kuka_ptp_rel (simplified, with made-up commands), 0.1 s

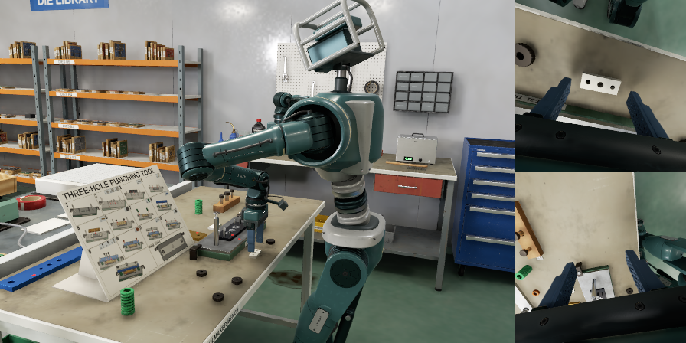R joints 111 85 -100 132 -81 97 -44, 309 -330 267, 0 0 -100, -100 -2 0, 68. L joints 76 28 -117 127 -121 73 -70, 255 84 40, 0 0 -100, -5 100 0, 77. Torso joints 469. Base. Camera -210 1334 561, 34 -92 -21, -94 -35 2

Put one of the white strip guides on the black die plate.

L: PTP_REL {A1 -0.79, A2 -0.24, A3 -0.50, A4 -0.87, A5 -0.91, A6 -0.52, A7 -0.06}
